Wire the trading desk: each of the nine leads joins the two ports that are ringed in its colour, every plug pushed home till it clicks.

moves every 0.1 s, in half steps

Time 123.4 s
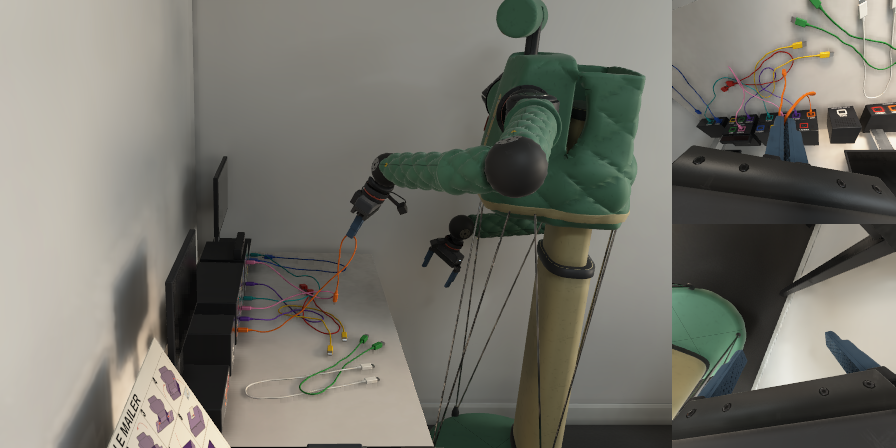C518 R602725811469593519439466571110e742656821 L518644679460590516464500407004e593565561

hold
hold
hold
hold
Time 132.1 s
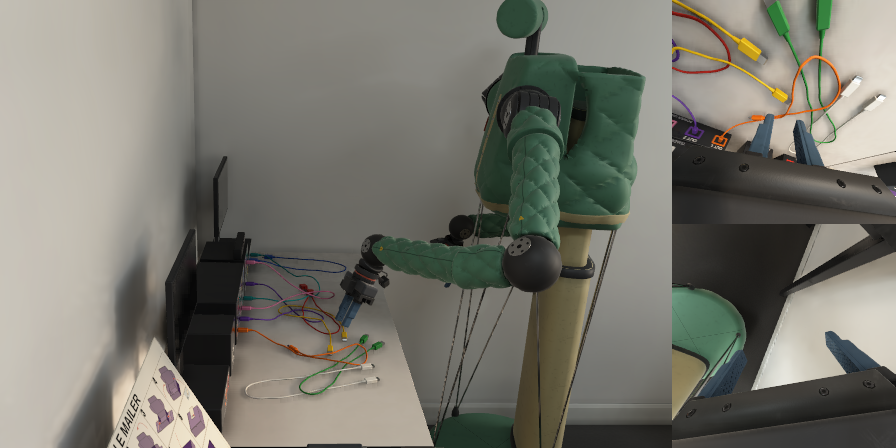C518 R602725811469593519439466571110e742657821 L515699655461590481544500410029e610618569

Le531536512
Le532538514
Le534540516
Le534540518
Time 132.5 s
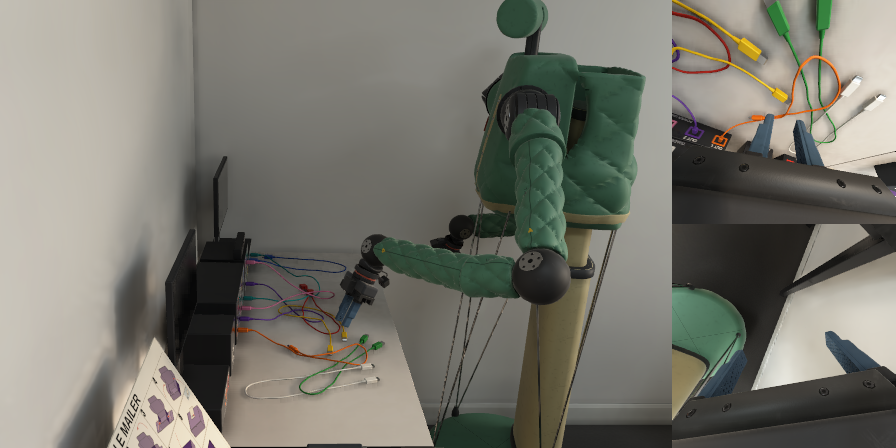C518 R602725811469593519439466571110e742657821 L515699655461590481544500410029e617626572

Le532540518
hold
hold
hold
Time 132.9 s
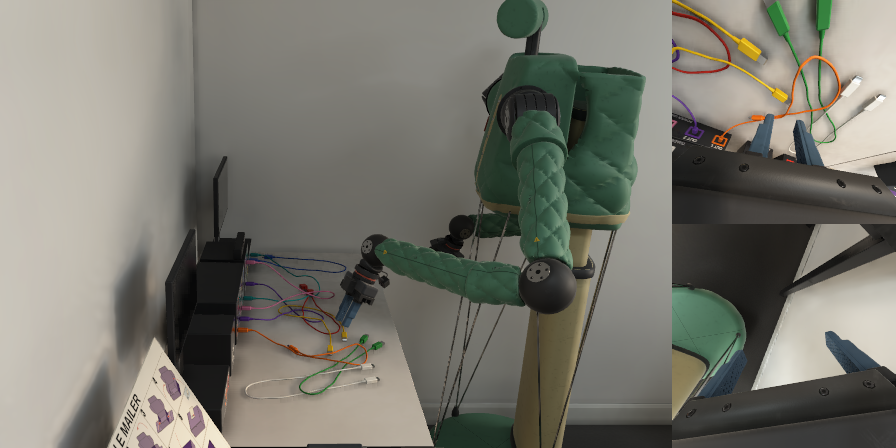C518 R602725811469593519439466571110e742657821 L515699655460590481544500410029e621631575

L502498500
hold
hold
L485492506500516500492
L467488510500532500500
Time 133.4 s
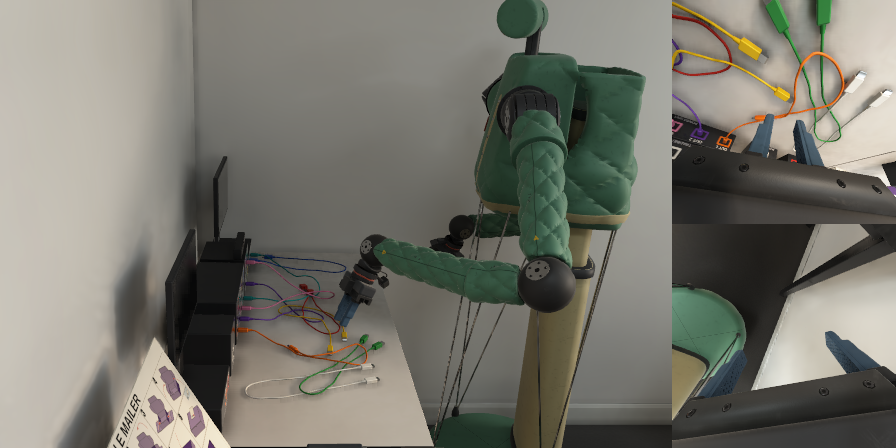C518 R602725811469593519439466571110e742657821 L513698655459590484536500407022e620630574

L448484514500548500500
L439486519500558500500
L433486518500564500500
L431490520500564500500
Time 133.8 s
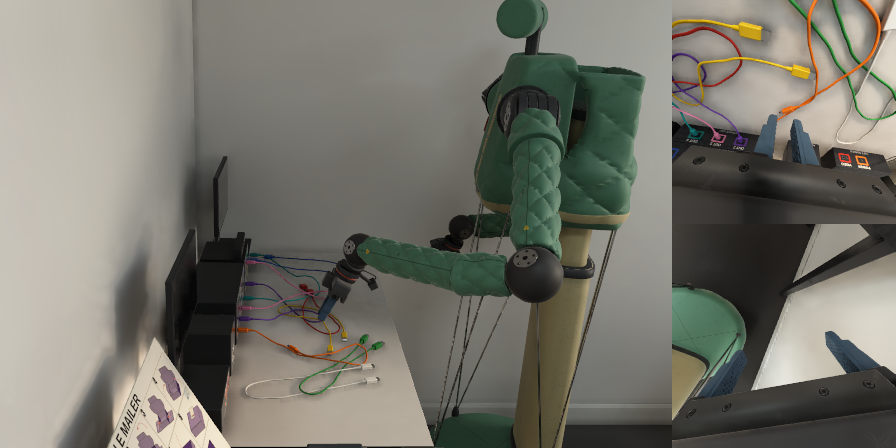C518 R602725811469593519439466571110e742657821 L499696659457590503494500400021e612624572

L431492520500566502500
L435494518502564502500
L433494518502566500500
L435500518500564500500
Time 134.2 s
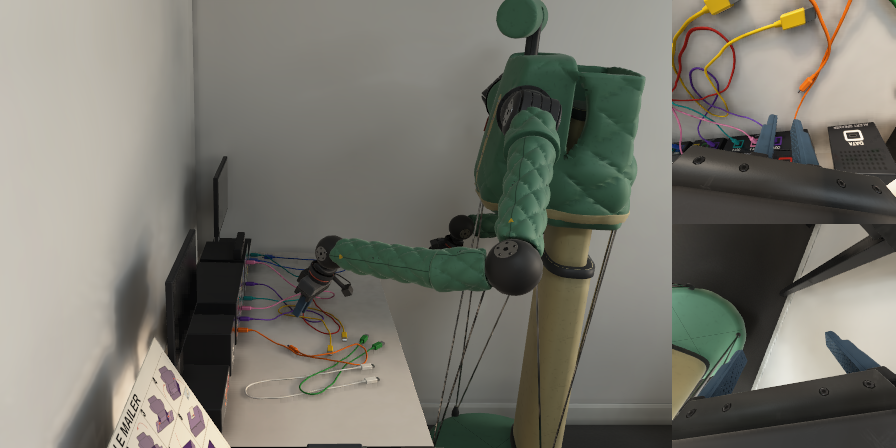C518 R602725811469593519439466571110e742657821 L484696662463590523448501415021e601620573

L445520517500554502500
L458542513500542502500
L479552507500524500500
L496548501
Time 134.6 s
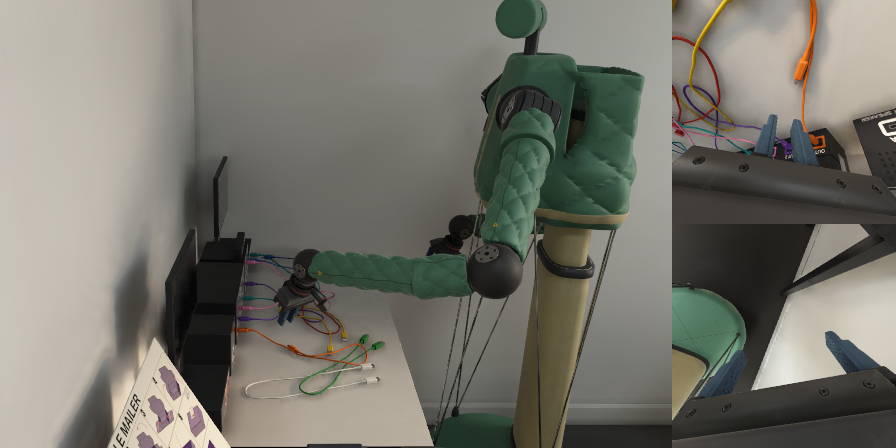C518 R602725811469593519439466571110e742657821 L476705664470590532428501431021e594625578

L504528502
hold
hold
hold
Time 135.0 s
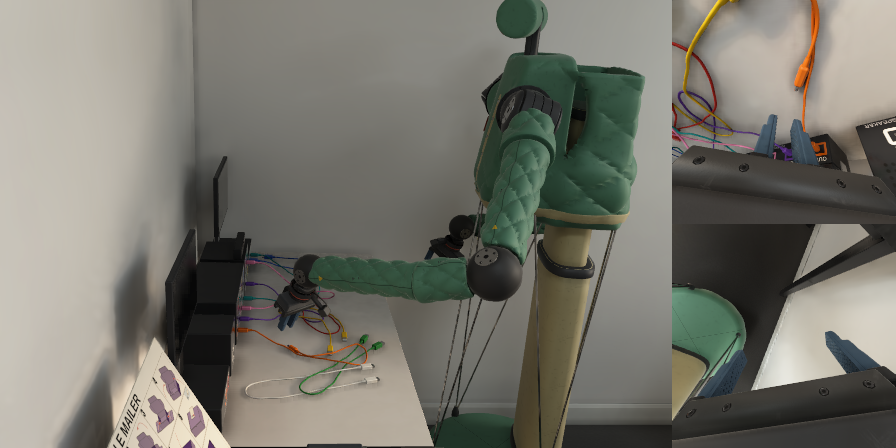C518 R602725811469593519439466571110e742657821 L476708664470590532428500431021e594627579

L500518502
L502538502498502500500
L504548501
L504544497
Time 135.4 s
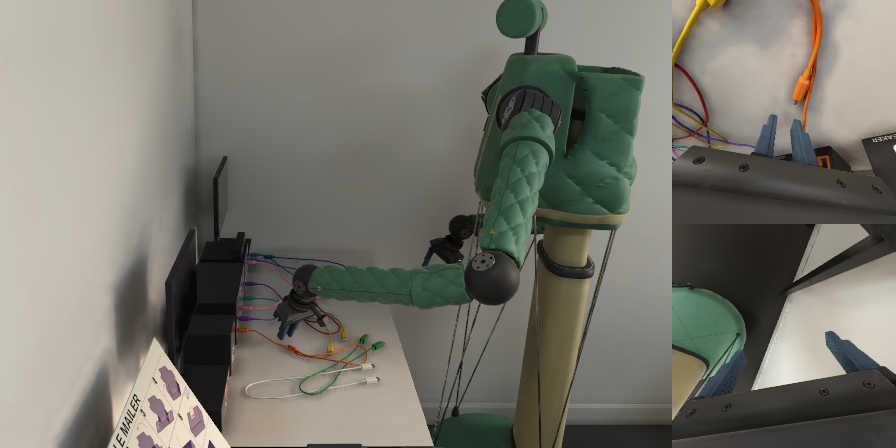C518 R602725811469593519439466571110e742657821 L476717664470590532427500431021e593630581

L508526485500500502500
L515508476
L522498469
L524496469
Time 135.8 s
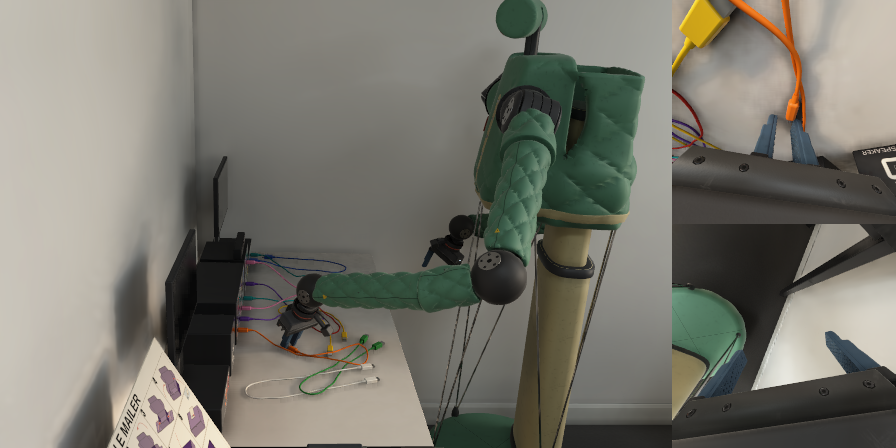C518 R602725811469593519439466571110e742657821 L479719658469590532427499431021e596629579

L526498473
L525498475
L516496484
hold
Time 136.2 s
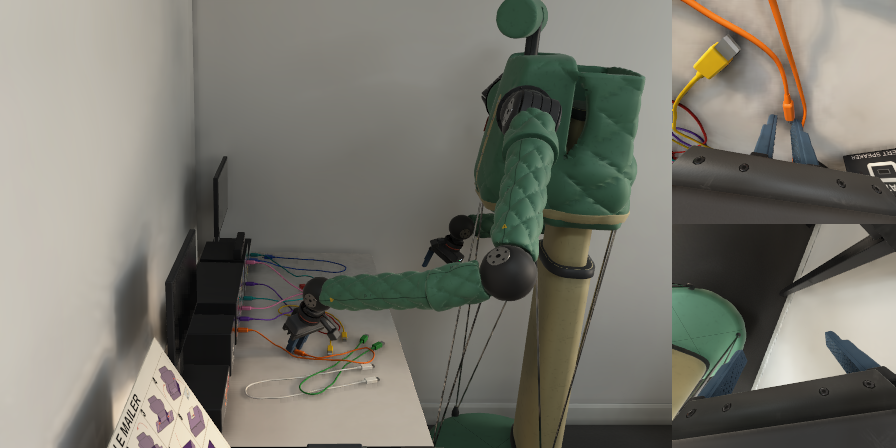C518 R602725811469593519439466571110e742657821 L483719654469590532427500431021e600625575

hold
hold
hold
L496498498500482500506
L491498493500462498500
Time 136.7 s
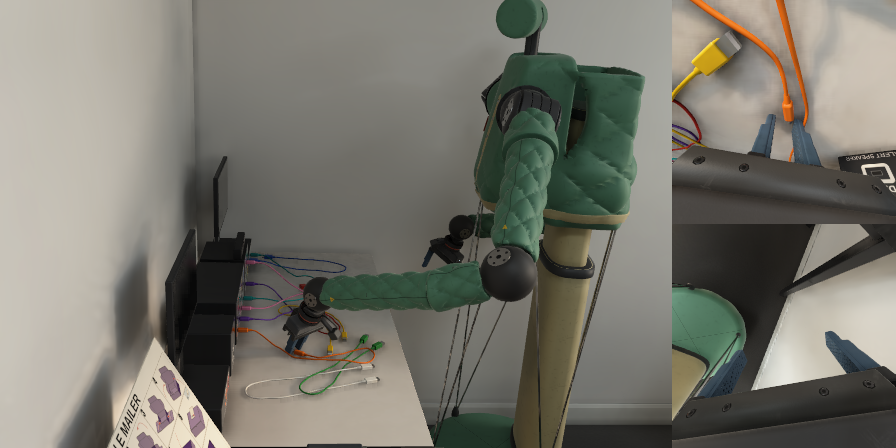C518 R602725811469593519439466571110e742657821 L482720653467590529434500425026e600625576

L491496495500454498500
L495496495500458500500
L511498493500474500500
L526496487
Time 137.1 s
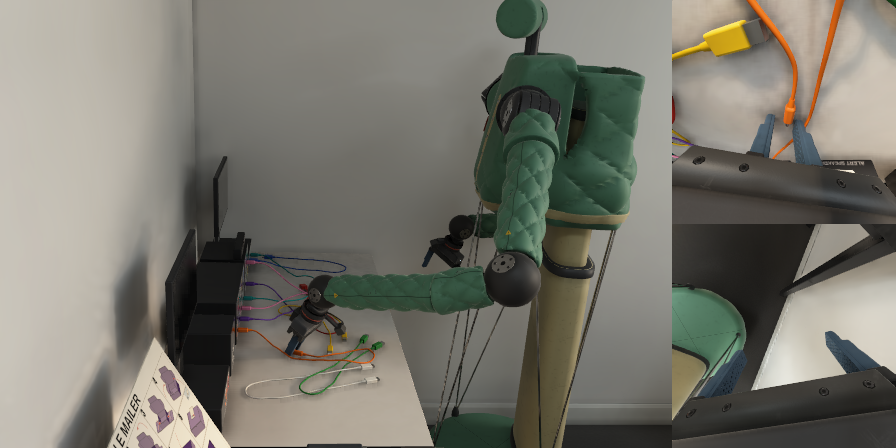C518 R602725811469593518439466571110e742657821 L483719651462590520455501411027e603629577

L536496484
L534496486
L521496491
L506496499
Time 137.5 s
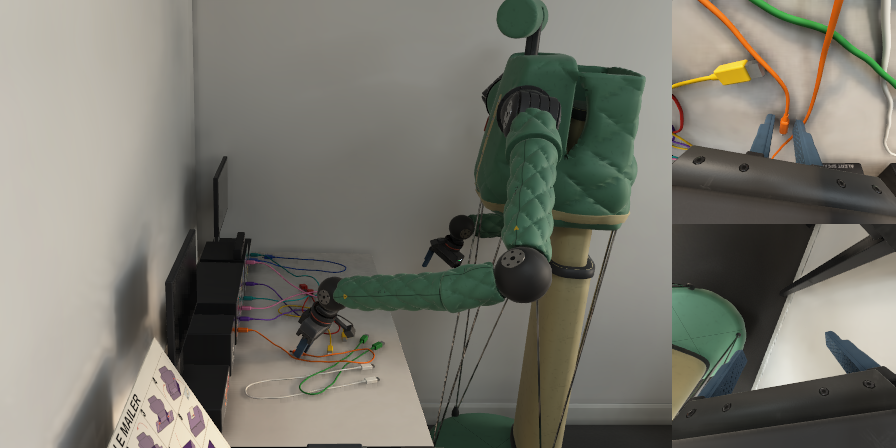C518 R602725811469593519439465571110e742657821 L488719649462590520454501411027e607625573

hold
hold
L502496502498500500473
hold
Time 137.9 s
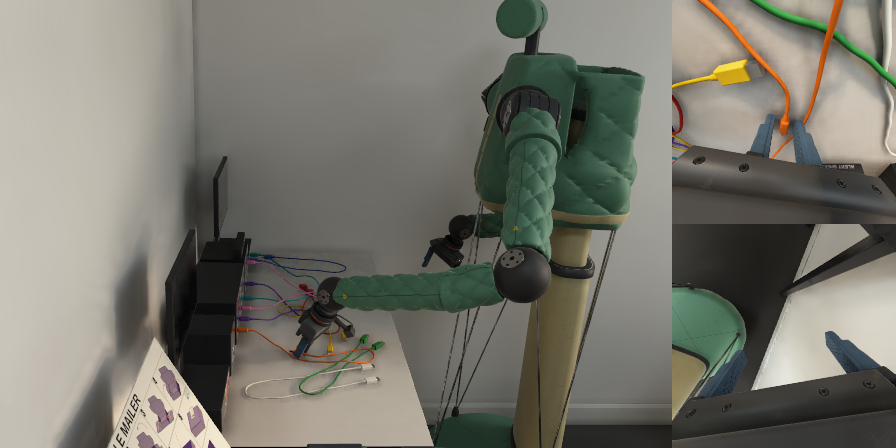C518 R602725811469593519439466571110e742657821 L488719649462590520454500411020e607625574

hold
hold
L502492502
L502466502
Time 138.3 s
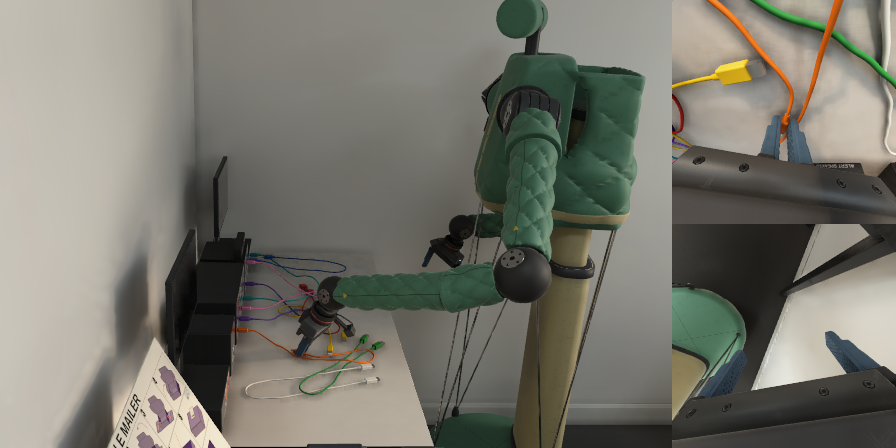C518 R602725811469593519439466571110e742657821 L488719649462590520454500411011e607625573

L502436500
L501414496
L498404488500498500500
L485410458500490500500
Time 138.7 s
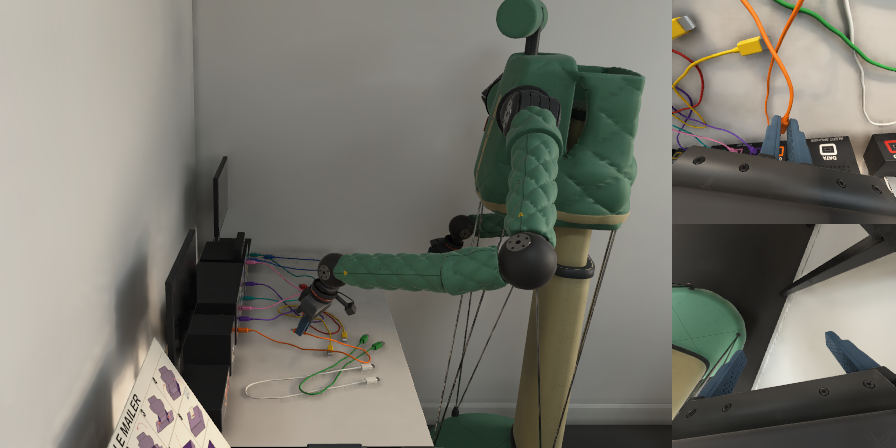C518 R602725811469593519439466571110e742657821 L487701647461590519456500410011e607615569

L471424426500482500500
L462436402500476502500
L457448394500474502500
L455462390500474500500
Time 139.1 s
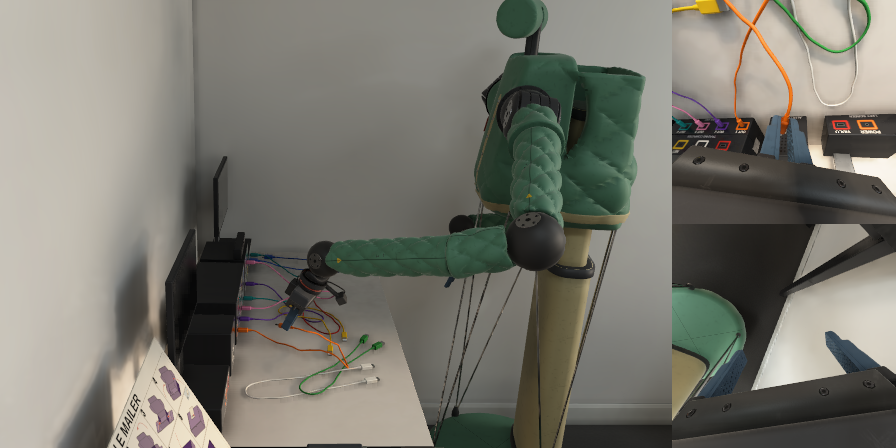C518 R602725810469593519439466571110e742657821 L478688625458590512473500404011e608603564

L456474388500474500500
L456490386500472502500
L456508384498472502500
L458522388498474500500
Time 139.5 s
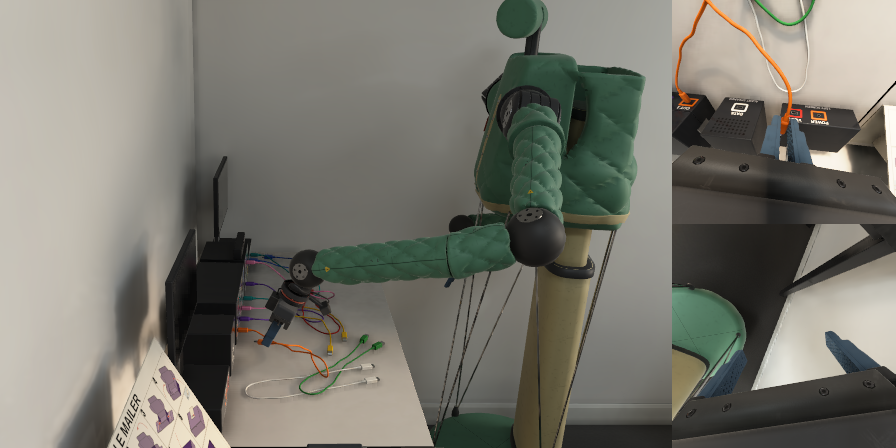C518 R602725811469593519439466571110e742657821 L468689600457590503493500400011e607600563

L459530392498474500500
L469528413498478502500
L477520441498484502500
L490508470
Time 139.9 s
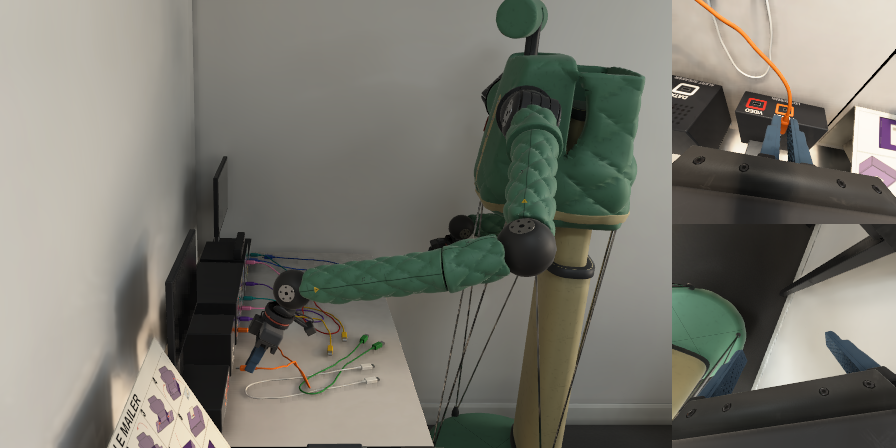C518 R602725811469593519439466571110e742657821 L461694582456590497507500400011e604606566

L499500492
hold
hold
hold
hold
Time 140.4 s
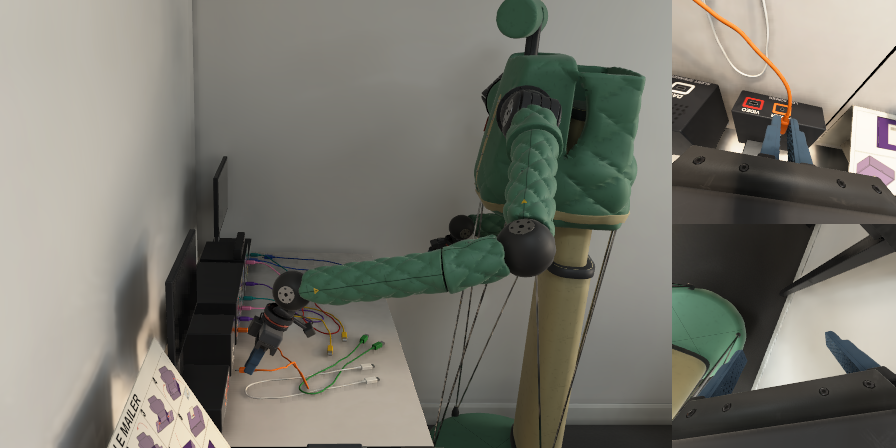C518 R602725811469593519439466571110e742657821 L461695582456590496507499400011e604607566

L500524502
L498552502
L496570501
L492568499
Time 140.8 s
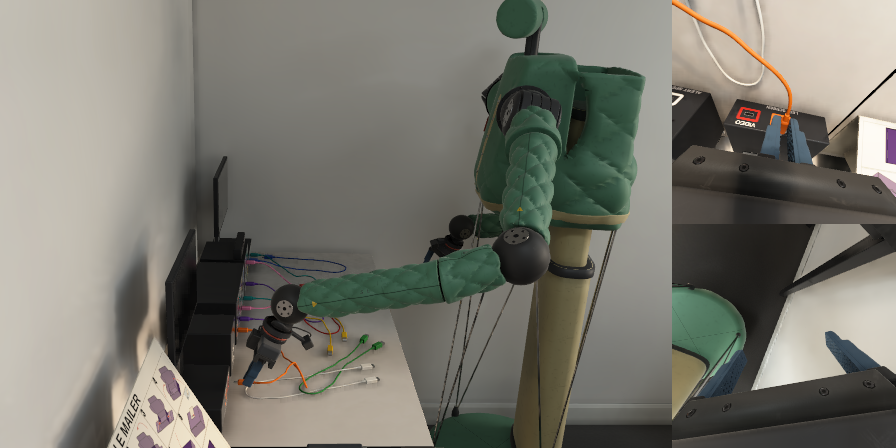C518 R602725811469593519439466571110e742657821 L460705582456590497507500400011e602614569

L484552502500500502500
L478524501
L478506501
L482496500
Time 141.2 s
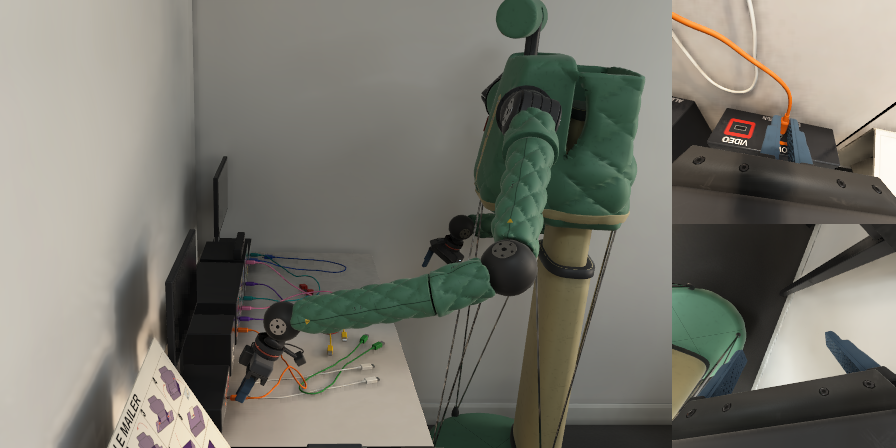C518 R602725811469593519439466571110e742657821 L456713582456590497507500400011e599621574

L484494500
L478496499
L478496499
L476498499
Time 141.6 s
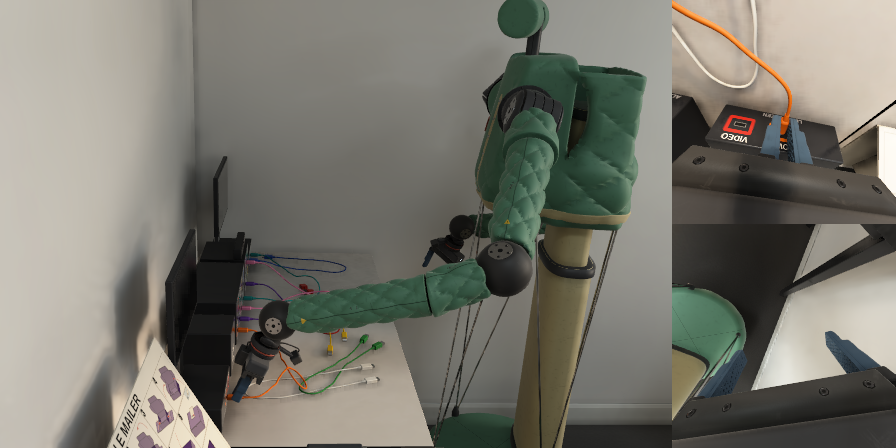C518 R602725811469593518439465571110e742657821 L455712582457590497507500400011e596623575

L480498499
L484498498
L492498499
L500498500
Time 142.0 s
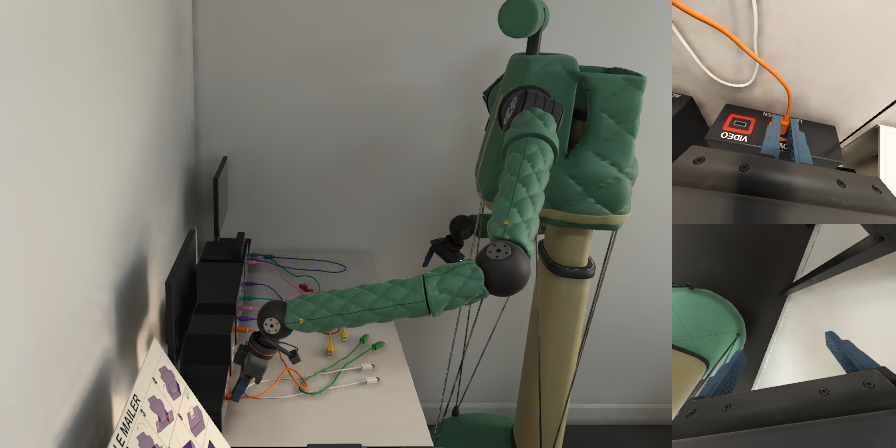C518 R602725811469593519439465571110e742657821 L454712582458590497507500400011e596623576

L500498502
hold
hold
L498496504502500502520
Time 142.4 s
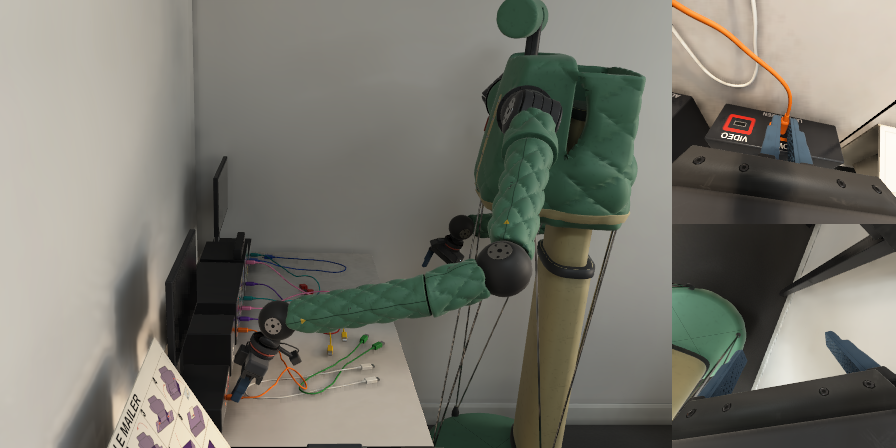C518 R602725811469593519439466571110e742657821 L454713582456590497507500400011e597622575

hold
L500496502
hold
L506490501
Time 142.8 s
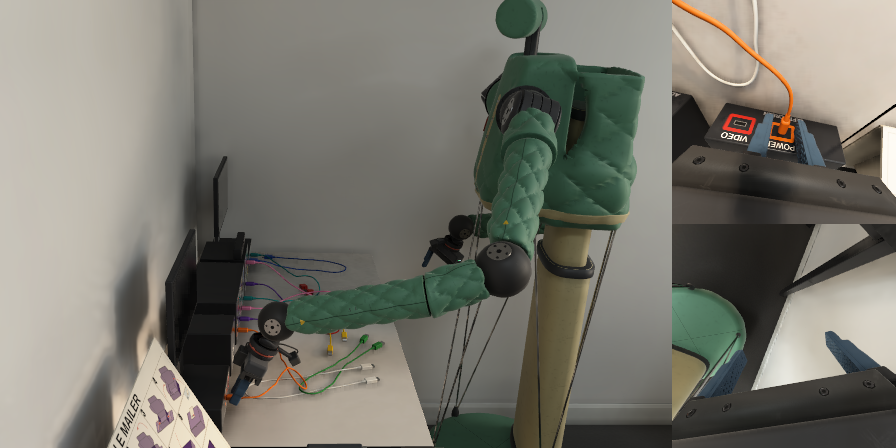C518 R602725811469593519439466571110e742657821 L454713582456590497507500400031e597623575

L518470502
L532444504e522454471
L544418506500498500500e532428458
L551410512500494500500
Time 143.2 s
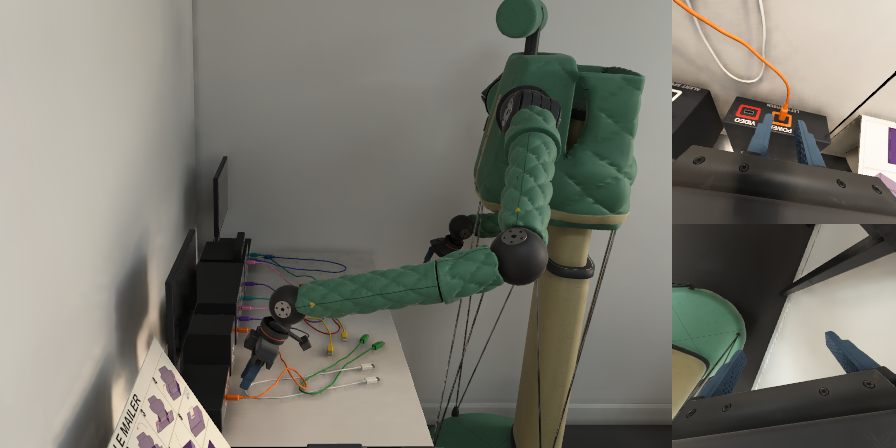C518 R602725811469593519439466571110e742656821 L461700582456589496508500400031e602613569

L557432543500478500500
L561468576500458498500
L560490596500446498500
L562498603500442500500
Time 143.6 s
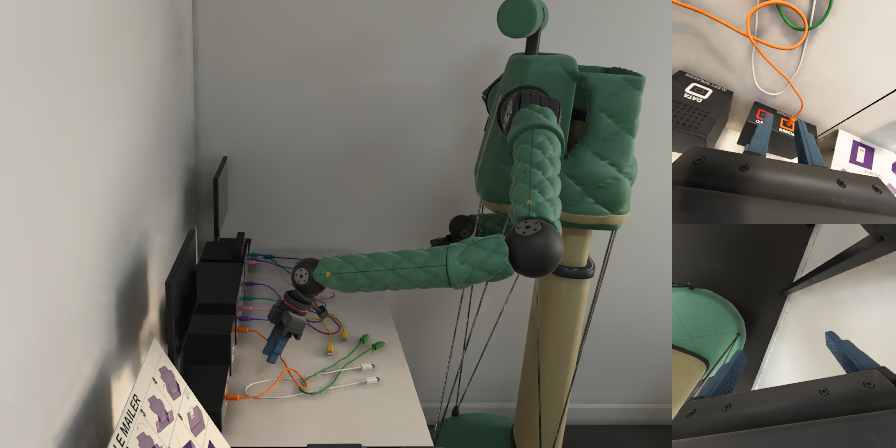C518 R602725811469593519439466571110e742657821 L473694598459590483539500408031e608607565

L562500603500440500500
L562500601500440500500
L564500603500440500500
L565500607500440500500
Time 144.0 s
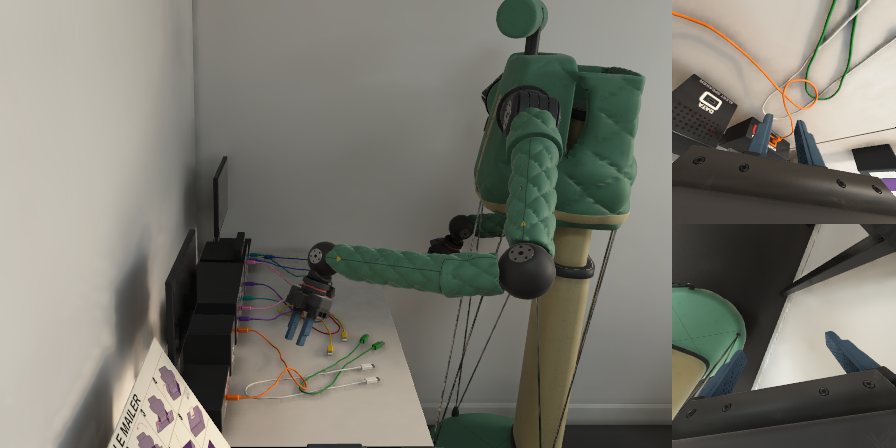C518 R602725811469593519439466571110e742657821 L487695620470590467575500434031e608622572

L564500603500440500500
L565500607500438500500
L565500607500438500500e482598576
L563504607500438500500e484596583
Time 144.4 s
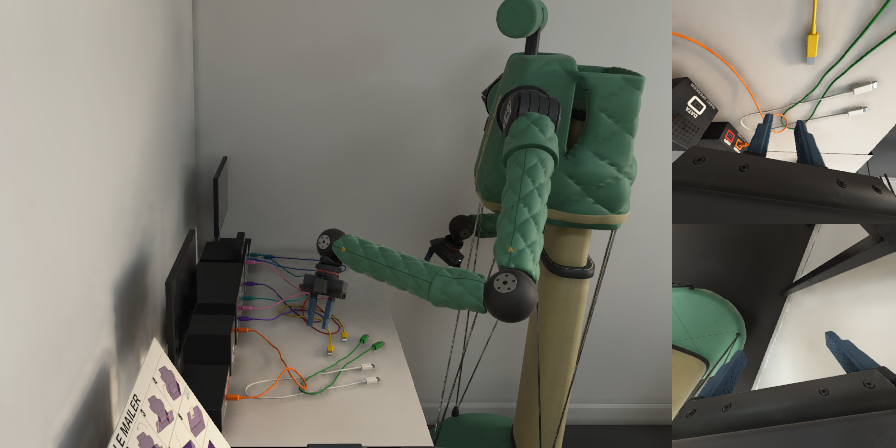C518 R602725811469593519439466571110e742657821 L500695642487590457596501473031e606642585

L555522592500448498500e492588582
L545544572500460498500e501576571
L527556542500476500500e508550547
L510554515e507524523
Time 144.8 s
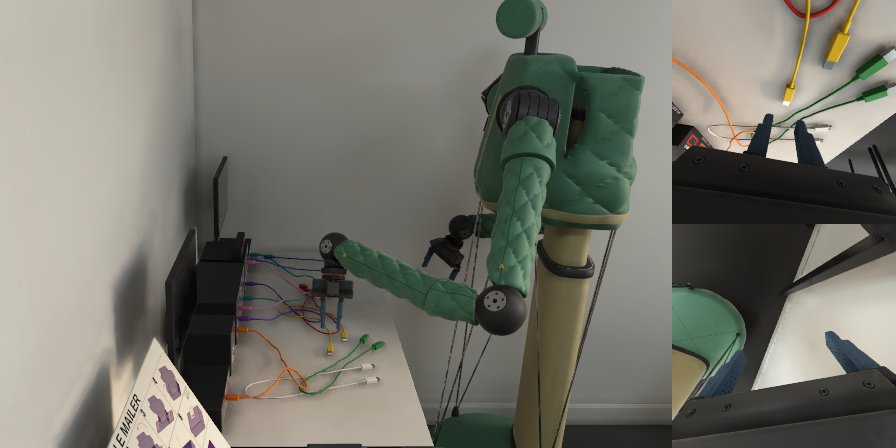C518 R602725811469593518439466571110e742657821 L508705655499590456600501498031e606658600

L504534502500498500500
L502510500
hold
hold
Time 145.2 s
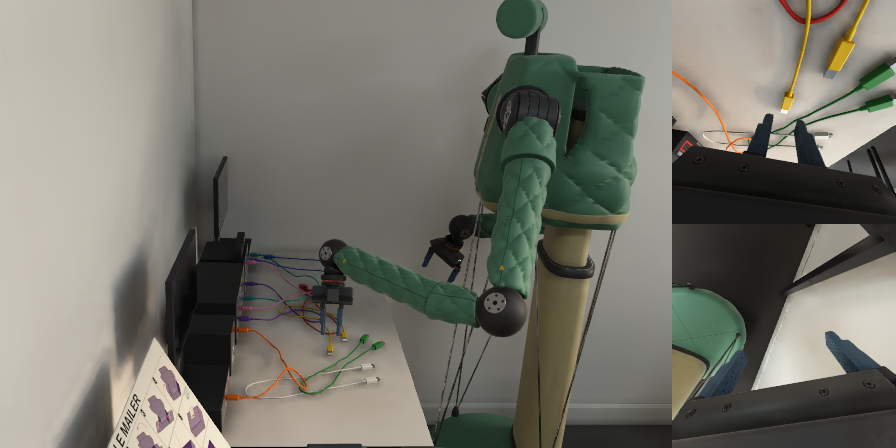C518 R602725811469593519439466571110e742657821 L508708655499590456600500499031e606659601

L502518502500502500500
L502542502
L502550502
L502542502500502500500
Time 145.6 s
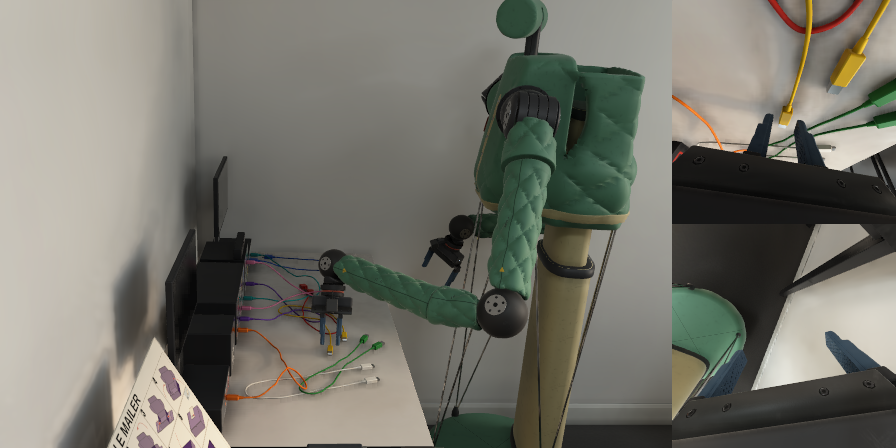C518 R602725811469593519439466571110e742657821 L508717655499590456600500498031e607661603

L504524502
hold
L502498502
hold
L502496502500500500469
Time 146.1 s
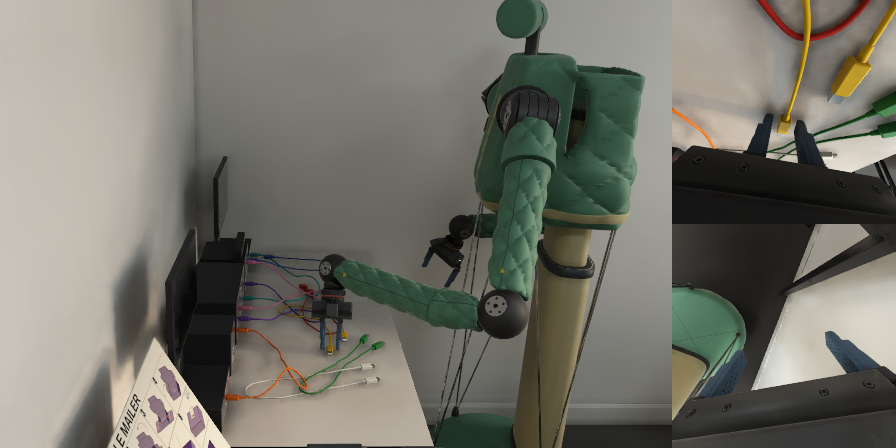C518 R602725811469593519439466571110e742657821 L508719655499590456600500497031e608662604

hold
hold
hold
hold
hold
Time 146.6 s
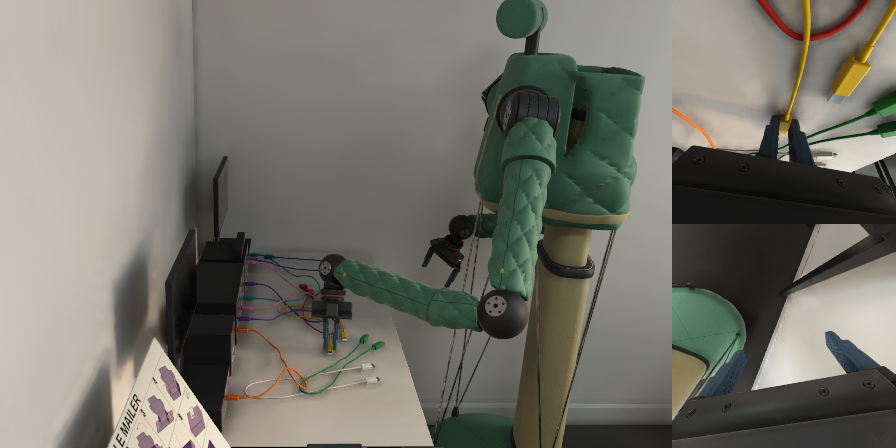C518 R602725811469593519439466571110e742657821 L508719655499590456600500497014e608662604

L502472500e493490491
L502448500e490484487
L500428500e488484486
L502424502e487486488
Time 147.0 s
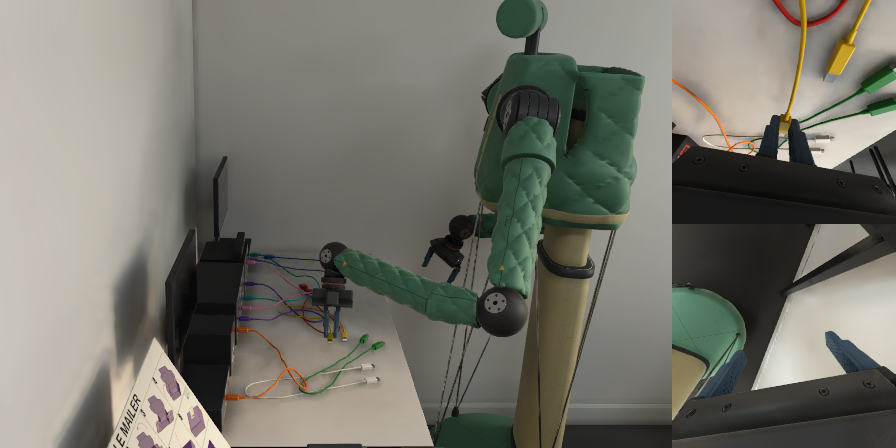C518 R602725811469593519439466571110e742657821 L508708655498590456600500497014e607659601

L502430502e487486490
L502446502e489490493
L502470500
hold
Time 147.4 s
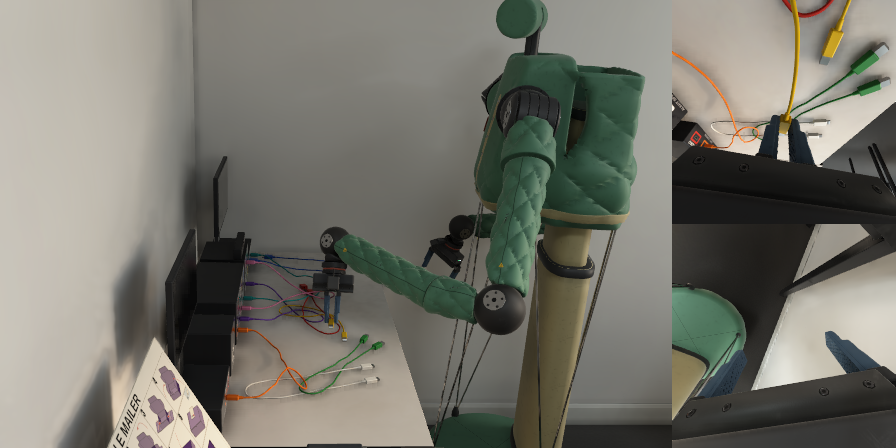C518 R602725811469593519439466571110e742657821 L508699655499590456600500497014e605657599

L502496502
hold
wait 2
Le493488491
Le479466473
